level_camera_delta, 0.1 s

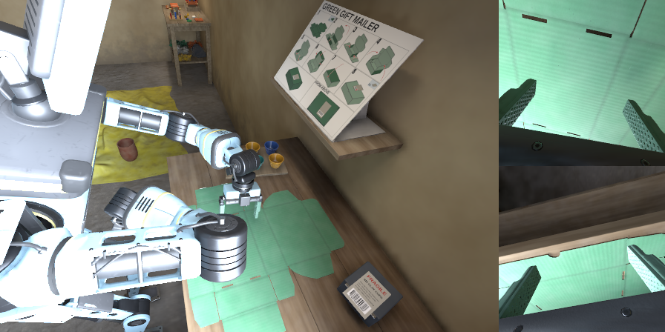R -207 705 396, 35 93 12, -32 0 95, 110. L 9 697 480, -4 97 -26, 96 11 26, 110. Base. Camera 1553, 4 69 72, 100 -6 0

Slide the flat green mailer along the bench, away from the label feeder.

R500500500 L503503512513503498500
